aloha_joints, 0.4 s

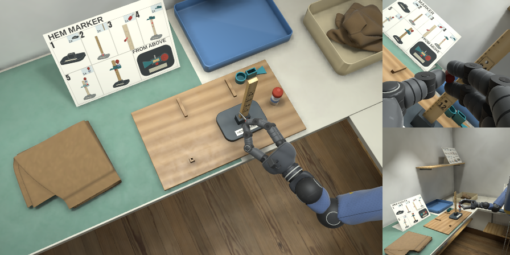R joints 28 56 -89 123 62 -19 84, 666 -191 200, 96 28 -1, 23 -76 61, 0, tips 0 -12 177, 15 10 178, -15 8 178. Torso joints 876. Base. Camera 255 181 1441, 36 -15 -92, -38 -93 0
[0.486, 0.971, -1.559, 2.148, 1.090, -0.329, 1.457, 0.00, 0.000, -0.012, 0.177, 0.015, 0.010, 0.178, -0.015, 0.008, 0.178, 0.876, 0.000, 0.000, 0.000]

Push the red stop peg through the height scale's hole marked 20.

[0.357, 0.878, -1.402, 2.161, 1.270, -0.432, 1.378, 0.00, 0.000, -0.009, 0.175, 0.015, 0.008, 0.177, -0.015, 0.006, 0.177, 0.877, 0.000, 0.000, 0.001]
